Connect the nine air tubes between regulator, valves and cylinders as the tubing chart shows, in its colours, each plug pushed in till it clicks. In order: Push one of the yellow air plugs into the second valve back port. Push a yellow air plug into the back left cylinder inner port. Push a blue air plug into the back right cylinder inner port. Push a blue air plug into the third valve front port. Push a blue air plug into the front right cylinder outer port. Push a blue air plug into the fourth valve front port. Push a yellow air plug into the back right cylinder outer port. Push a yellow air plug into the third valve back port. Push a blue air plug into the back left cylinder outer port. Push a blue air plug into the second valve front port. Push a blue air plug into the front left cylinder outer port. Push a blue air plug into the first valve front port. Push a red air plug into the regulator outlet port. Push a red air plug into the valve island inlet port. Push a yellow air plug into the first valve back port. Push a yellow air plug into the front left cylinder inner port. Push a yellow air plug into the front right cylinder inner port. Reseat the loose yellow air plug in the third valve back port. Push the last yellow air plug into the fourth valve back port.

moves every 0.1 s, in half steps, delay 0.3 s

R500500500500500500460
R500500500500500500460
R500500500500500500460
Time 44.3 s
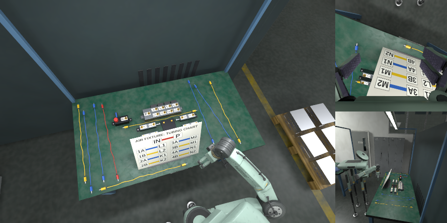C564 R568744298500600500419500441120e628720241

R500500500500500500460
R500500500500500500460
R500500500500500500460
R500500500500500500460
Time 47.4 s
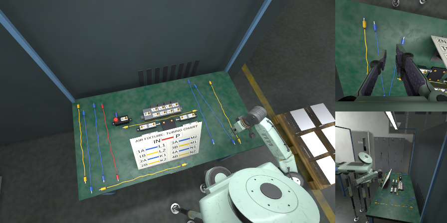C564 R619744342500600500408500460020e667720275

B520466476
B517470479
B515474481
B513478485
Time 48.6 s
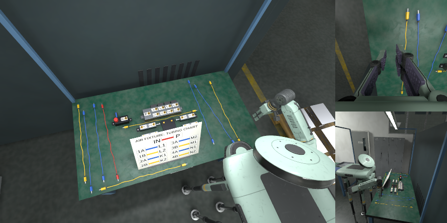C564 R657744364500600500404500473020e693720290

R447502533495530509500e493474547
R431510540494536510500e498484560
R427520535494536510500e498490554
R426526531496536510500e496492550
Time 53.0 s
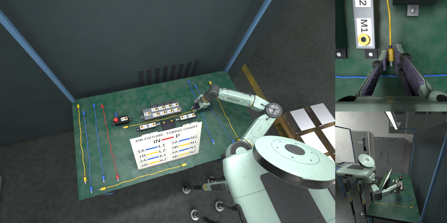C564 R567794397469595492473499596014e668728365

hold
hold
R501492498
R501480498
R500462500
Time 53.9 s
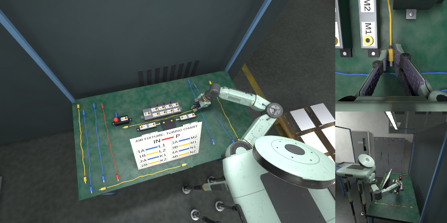C564 R567787397469595492473500596014e668726364

R472440587501506498500e443498544
R469470606501506498500e434522557
R469492608501506498500e434528554
R469512608501506498500e430524550
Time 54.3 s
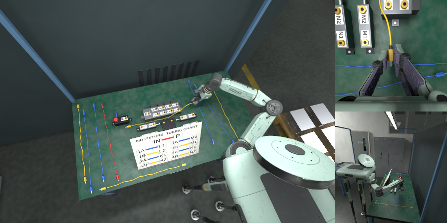C564 R563770409470595492477500597014e659720369

R471530607503506500500e431522543
R473552601503506500500
R478568587502506501500
R487570558
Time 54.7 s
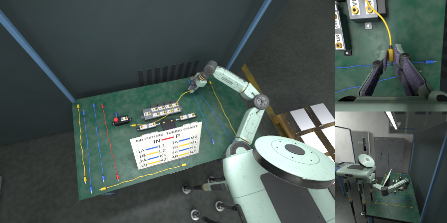C564 R557771432471595493480501598014e645725380

R496562529
R499536510504502501500
R500514503
hold
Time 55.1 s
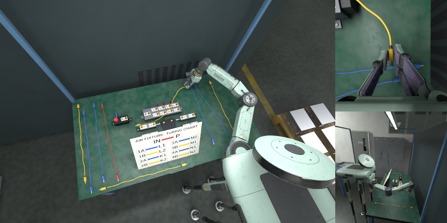C564 R554784444470595494482501598014e637734385

hold
R500520500
R500536500e500510503
R500538500
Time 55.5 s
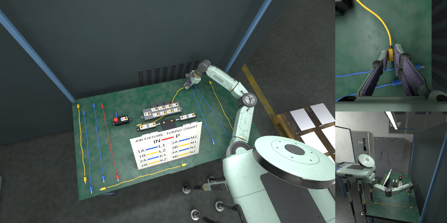C564 R554786445470595495483500599014e638735385

R500526500500500500513
R500514500
hold
hold
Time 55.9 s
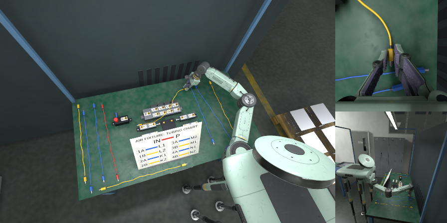C564 R554792445470595495483500599014e638737385

hold
hold
hold
hold
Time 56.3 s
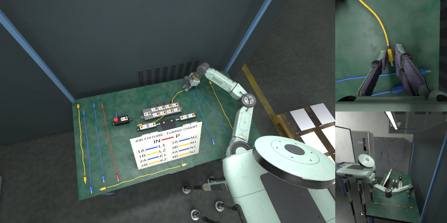C564 R554793445469595495483500599020e638738385

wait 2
R500488500
R500476500
R500460500
R500448500
R500422500e487458497
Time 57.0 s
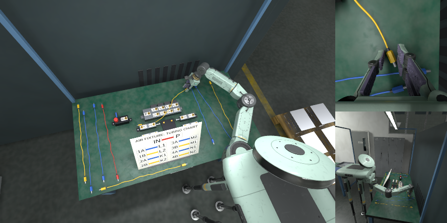C564 R554792445469595495483500599027e638737385

R500396500
R500384500
R498390499
R498426499e478460494
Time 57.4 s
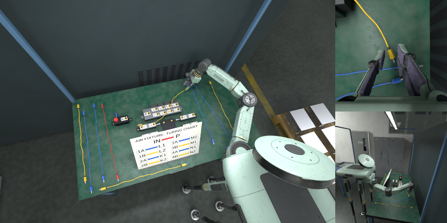C564 R554781445469595495483500599027e637732385

R500464500e487476497
R500488500
hold
hold
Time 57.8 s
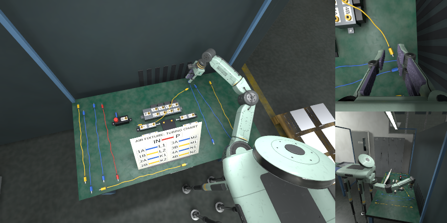C564 R554760445469595495483500599027e633722383

hold
B499502500
B495507500
B490515500
B484523500
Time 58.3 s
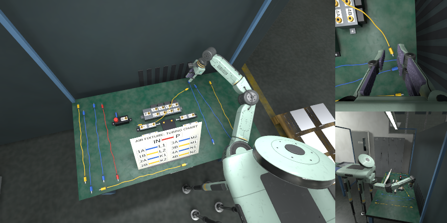C564 R554758445469595495483500599027e632721383

B480530500
B476535499
B474538499
R500500500 B473539500
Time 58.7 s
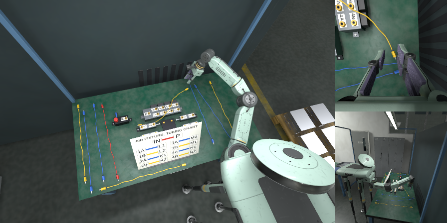C564 R549759438469595495483500599027e626721375

B472540500
B473539499
B476536499
B479531500
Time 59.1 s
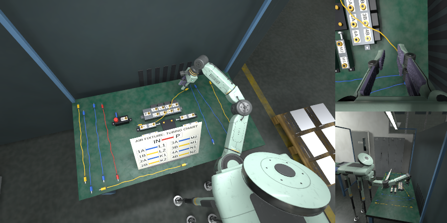C564 R538759426469595495483500599027e616721364

B483525500
B488518500
B493510500
hold
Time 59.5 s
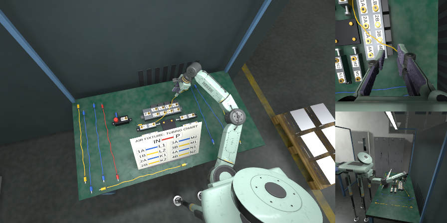C564 R525759410470595495483500599027e603721347

hold
hold
hold
hold
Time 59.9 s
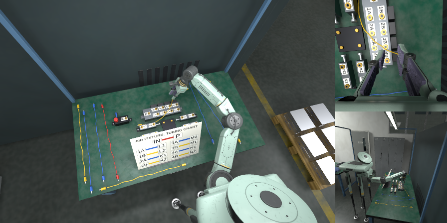C564 R523759407470595495483500599027e601721345

R511482499511496488500
R521466500521492479500e499470489
R527460508525492474500e496472489
R530466521526492473500e492474491
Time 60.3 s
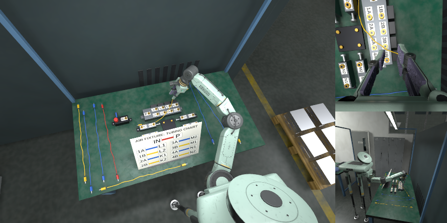C564 R523759407469595495483500599027e601721345

R532470530528494471500e490480494
R533472532528494474500e495488496
R537476537529496475500e500500500
R539480544529496475500e500498500
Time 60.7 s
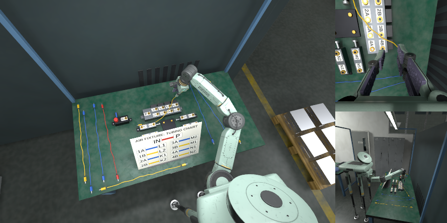C564 R529751410489599513476485596027e599714343

R540488548529498475500e503500500
R542494552531500474500e506508502
R547506559531500474500
R548520563528500474500
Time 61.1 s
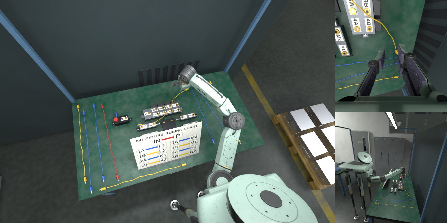C564 R536746417503595530470472591027e600714342

R549542566525502474500e505534512
R544564565524504473500e503550518
R533586553519502472500e496548520
R523598541514502472500e488540516
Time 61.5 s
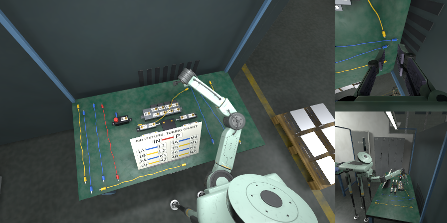C564 R547748431522583551462459583027e601718344

R512606526508502475500e481544518
R506608518503500479500e474546520
R499592510499500483500e477538514
R499566504498500487500
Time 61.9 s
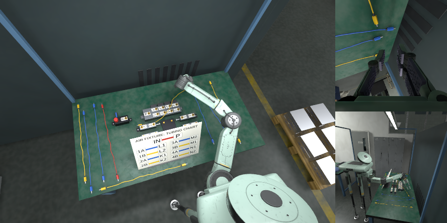C564 R553766441539571559456458579027e599728348

R498536499
R498514499500500497500
hold
hold
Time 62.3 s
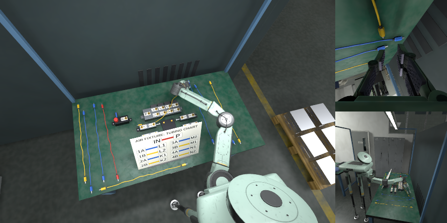C564 R553782443547566559451463579027e595734350

R498524499500498503500
R496548499500494503500
R496550499
R497538500
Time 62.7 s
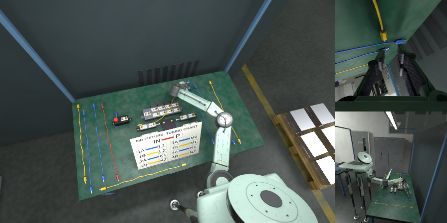C564 R553783443547566559451463579027e595735350

R500524500
R500518500e500504500
Re501500498
R500508500499500502473
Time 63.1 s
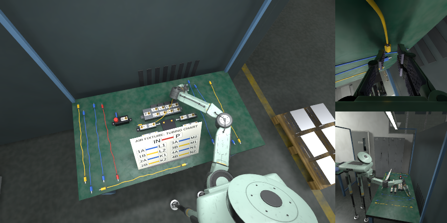C564 R552792443545566560449463578027e596740351

hold
R499508502
hold
hold
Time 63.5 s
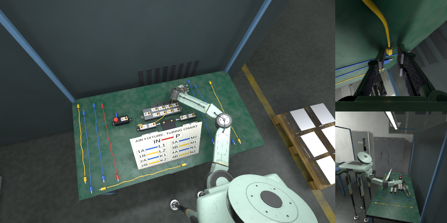C564 R553793442545566560450463578025e596740351

hold
hold
hold
hold
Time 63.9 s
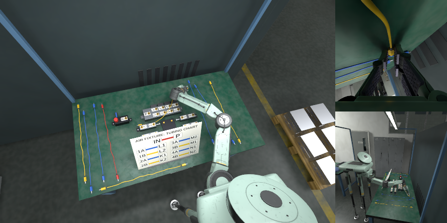C564 R553794442545566560450463578012e596740351

hold
R499492502
R499480502
R502460501
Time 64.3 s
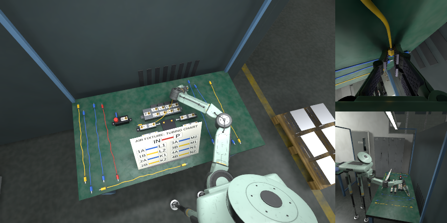C564 R553794442545566560450463578012e596740351

R501442498e502468494
R500422500e499456492
R497408497501498498500e498450490
R488406484504486495500e517448483
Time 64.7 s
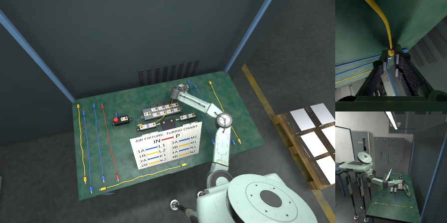C564 R553788443544566560450463578012e596736350

R475406468509474492500e535444475
R466416457511466491500e545462476
R461418453511464491500e545476478
R460418452512466492500e544492483
